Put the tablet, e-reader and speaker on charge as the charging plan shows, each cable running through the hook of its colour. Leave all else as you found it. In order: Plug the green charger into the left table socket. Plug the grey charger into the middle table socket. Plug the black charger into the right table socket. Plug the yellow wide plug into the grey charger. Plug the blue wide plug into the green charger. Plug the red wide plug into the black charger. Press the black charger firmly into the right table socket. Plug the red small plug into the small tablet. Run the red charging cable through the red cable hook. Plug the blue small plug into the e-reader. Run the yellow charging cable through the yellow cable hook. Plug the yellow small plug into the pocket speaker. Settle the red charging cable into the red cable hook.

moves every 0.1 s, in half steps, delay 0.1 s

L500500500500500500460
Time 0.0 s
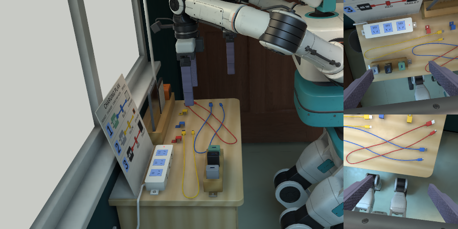C527 R544633600500600500513500599128e568579670 L505622517500600500513500599128e557566465

R503496510499498504500 L500500500500500500460
R508488524498498510500 L500500500500500500460
R516476549495496519500
R521464570491492529500 L500500500500500500460
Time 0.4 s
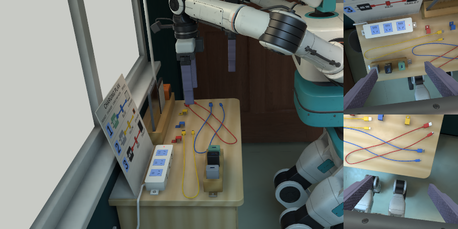C527 R546631604494600499512502599128e571579673 L505622517500600500513500599098e557566465

R526456585489490534500 L502500501500500500460
R528454590490490537500 L500500500500500500473
R528454590490490537500 L500500500
R527456585491490535500
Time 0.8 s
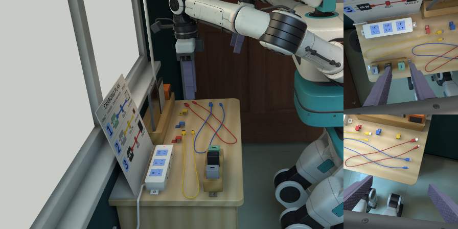C527 R551621622468594489502512599128e594584693 L505622517500600501513499599042e557567465

R523464569494492528500
R515474546497494518500
R505486526499498508500
R503496510
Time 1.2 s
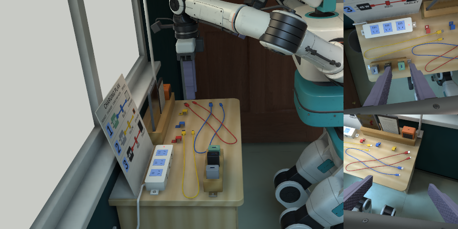C527 R556614635451585483494516598128e620596702 L505622517500600500513500599042e557567465

hold
hold
B500500498
B500500488
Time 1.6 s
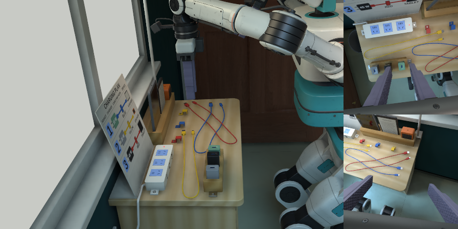C527 R556614636451585483494517598128e622596702 L505622517500600500513500599042e557567465

B500500471
R501500503 L499500502 B501500455
B501500446
L499500502 B501500446
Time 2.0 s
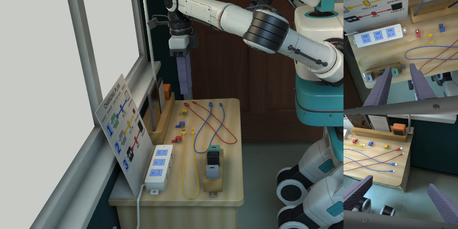C527 R564614643449585488504516599128e633596702 L500622531500600500523500597042e549567471

B501500453
B501500468
B500500487
R499500497 L500500496
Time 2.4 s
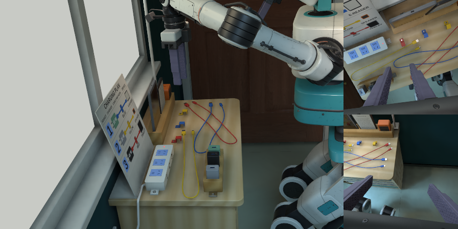C527 R574614651448585494517517597128e652597701 L497622547500600500535500594042e536566484

hold
L500500500
hold
hold
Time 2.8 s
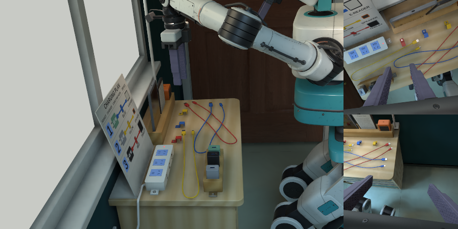C527 R573614651448585494516517597128e652596701 L497622546500600500535500594042e536567483

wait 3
L501502503503496499500
L502506505505492498500
L503510508505490498500
L506512513508486497500
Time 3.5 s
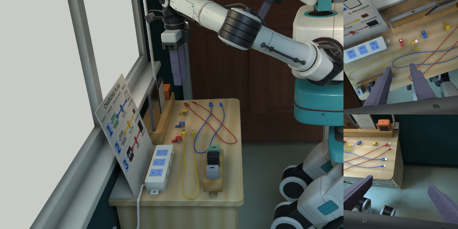C527 R573614651448585494516517597128e652596701 L497622547501600502532498595042e536567483

L507514515510482495500
L508514518511478493500
L509516521514474492500
L512518524514470490500
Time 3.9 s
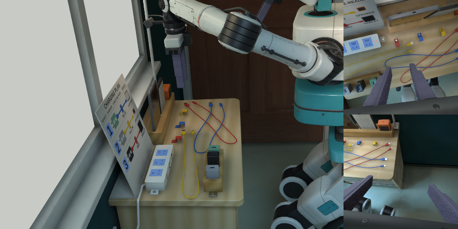C527 R573614651448585494516517597128e652596701 L499625550504599509518490598042e536569481

L514520525516466487500
L515518527519462484500
L516518532520458482500
L520516533519454479500
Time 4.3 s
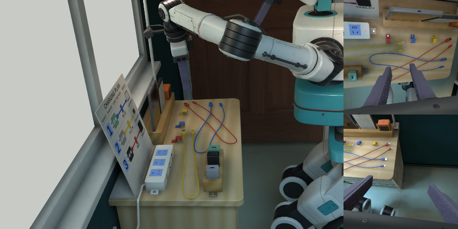C527 R573614651448585494516517597128e652596701 L502629556509597523491478597042e536573477

L520514533518452475500
L521512536520450471500
L520510538522446465500
L520504538521442461500
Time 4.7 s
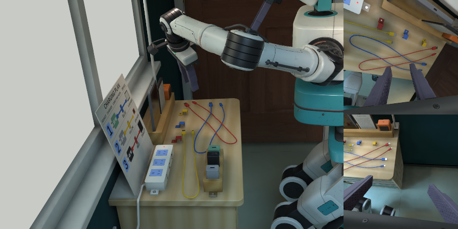C527 R573614651448585494516517597128e652596701 L506633564515590541452471583042e536578473

L520498538521440457500
L517492541522440453500
L514484542523438445500
L513474544525438439500
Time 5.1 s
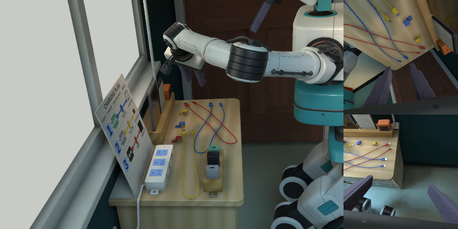C527 R573614651448585494516517597128e652596701 L511632572519576562413483547042e538583467

L511458545527438433500
L504442546531438424500
L494422549536438415500
L482398549544438407500
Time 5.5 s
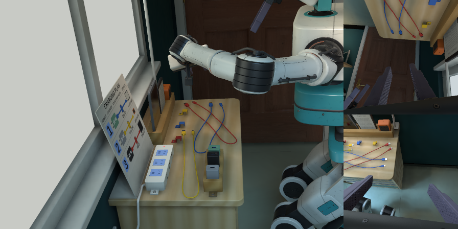C527 R573614651448585494516517597128e652596701 L513624583517551584404529502042e541588461

L469376542552440398500
L453366527553444394500
L443374510552452396500
L439394498550458401500
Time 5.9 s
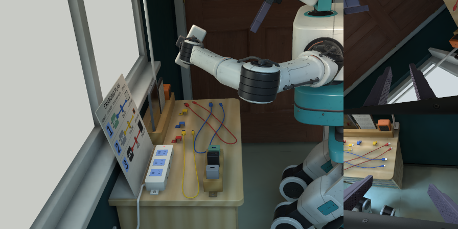C527 R573614651448585494516517597128e652596701 L506598592497511599456589489042e543592458

L434420488546462402500
L433444479543464403500
L436476471539466403500
L439508464533466401500
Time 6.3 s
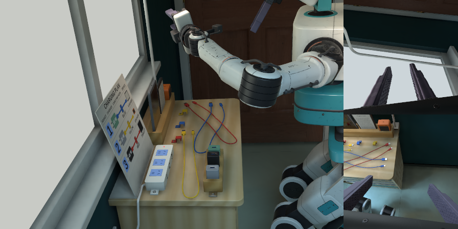C527 R573614651448585494516517597128e652596701 L492579590466491593530593521042e543594457

L444538457529464402500e501506496
L453568450520462407500e501510496
L462590443512460413500e499514497
L475602437505460419500e501508498
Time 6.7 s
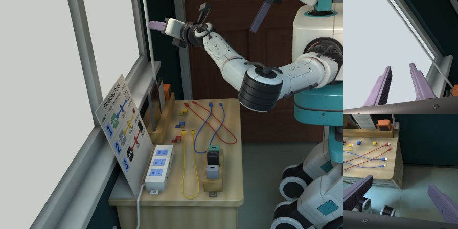C527 R573614651448585494516517597128e652596701 L479587580440508579574543552042e543596457

L488610429499462425500e504508495
L501610423494462431500e504508495
L513608420489464438500e503508497
L527600418485466443500e504508495
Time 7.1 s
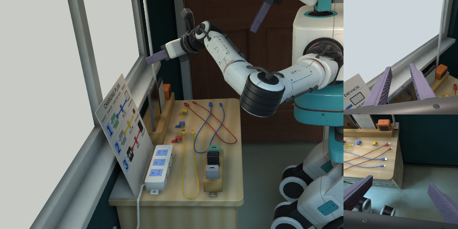C527 R573614651448585494516517597128e652596701 L476611565434546560567499574042e544598455

L538594418483470444500e500512500
L545582421481472448500
L553572424479476454500
L557558428480478458500
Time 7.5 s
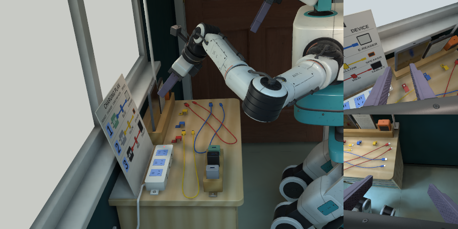C527 R573614651448585494516517597128e652596701 L484632547449577538544485589042e545601454

L558548432481480461500e501508498
L556538436482484463500e500510500
L556530442483488466500e499506502
L553522450484488470500
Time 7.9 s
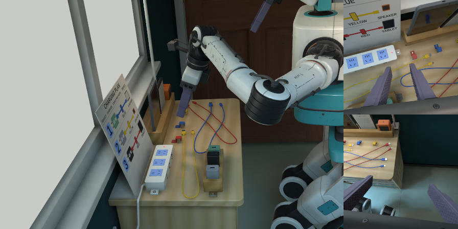C527 R573614651448585494516517597128e652596701 L498643531471594520526488596042e547602453

L547516454484490475500
L541510460485494477500
L536506467488494481500
L531504473490496486500
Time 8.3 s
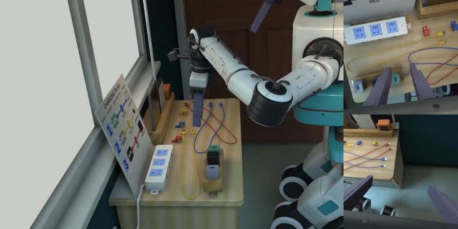C527 R573614651448585494516517597128e652596701 L509646521490599507517495598042e547603452

L526502478492498488500
L516502485493498491500
L508502490496498494500
hold
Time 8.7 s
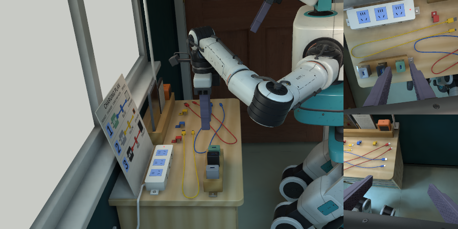C527 R573614651448585494516517597128e652596701 L514647516499600500514500599042e548603452

L503500499
hold
hold
L503516499
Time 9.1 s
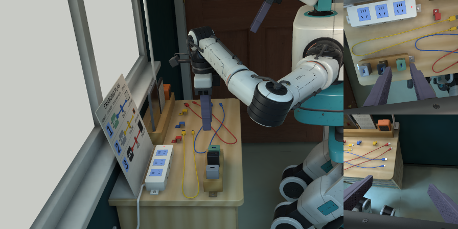C527 R573614651448585494516517597128e652596701 L515647515500600500513500599042e548603452

L507536498
L511558498
L513572499
L513572499
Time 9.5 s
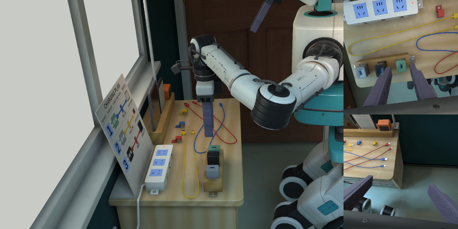C527 R573614651448585494516517597128e652596701 L516655515500600500513500599042e550604450

L511564500
L504550500
L500534500
L500516500
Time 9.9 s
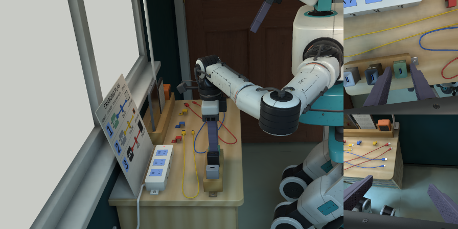C527 R573614651448585494516517597128e652596701 L518669515500600500513500599042e552607448

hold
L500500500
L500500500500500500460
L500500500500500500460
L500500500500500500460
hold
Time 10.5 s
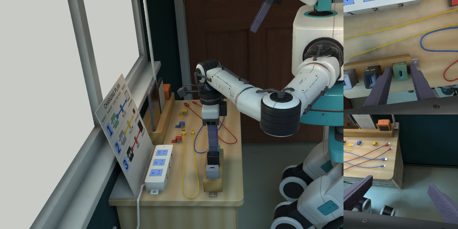C527 R573614651448585494516517597128e652596701 L518671515500600500513500599042e553608448

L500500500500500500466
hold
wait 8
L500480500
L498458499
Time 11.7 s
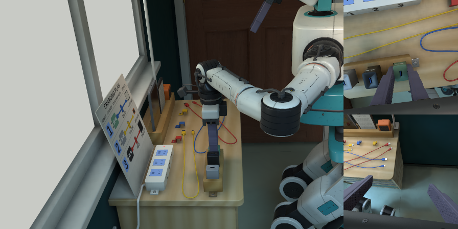C527 R573614651448585494516517597128e652596701 L518671515500600500513500599028e553608448

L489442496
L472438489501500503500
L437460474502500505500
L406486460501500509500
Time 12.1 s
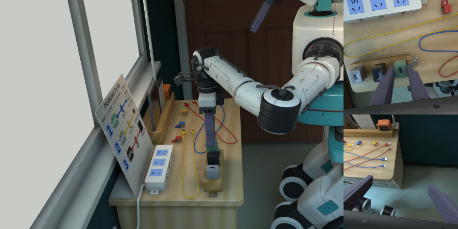C527 R573614651448585494516517597128e652596701 L515660514499600500513500599029e552606449

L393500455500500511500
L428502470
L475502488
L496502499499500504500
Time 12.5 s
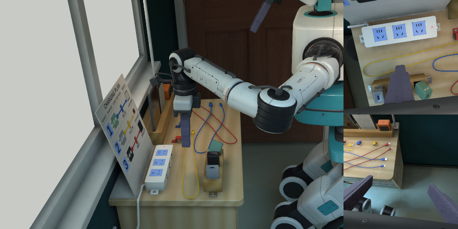C527 R573614651448585494516516597128e652596701 L496658506494600502513499599000e550606450

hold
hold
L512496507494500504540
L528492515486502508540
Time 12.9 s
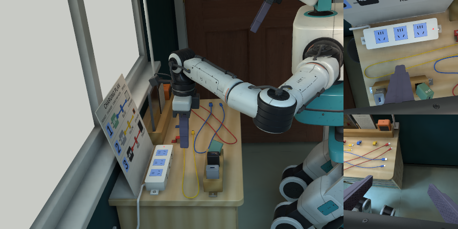C527 R573614651448585494516517597128e652596701 L496658506493600501513500599000e550606450

L545488528478504513540
L559486535472504517540
L567492538469504520536
L569500539467504520500e445484556
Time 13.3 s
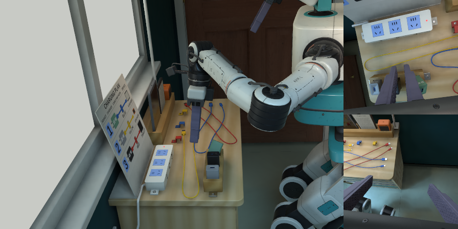C527 R573614651448585494516516597128e652596701 L506655511483597486515517598027e546606453

L566510536468504518500e436472568
L559518531473502515500e439464575
L543520521481502512500e455464567
L529514513487502506500e471470553
